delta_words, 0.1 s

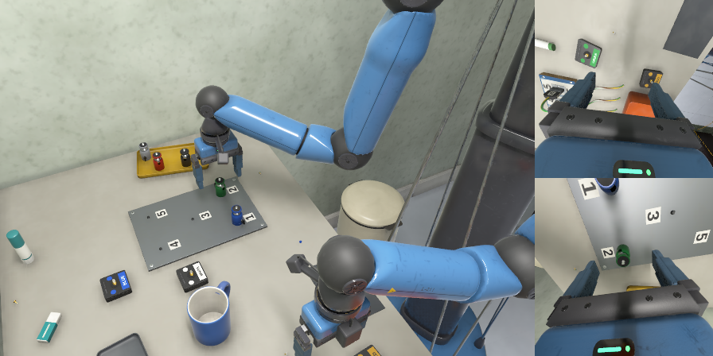R -125 765 818, -2 100 0, -89 -1 -45, 94. L 101 701 342, 0 100 0, 87 0 49, 94. Base. Camera 834, 0 69 73, 100 0 0

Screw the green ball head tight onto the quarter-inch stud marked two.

R right 1 up 40 near 1 tipaway 3 tipleft 10 L right 0 B500500500
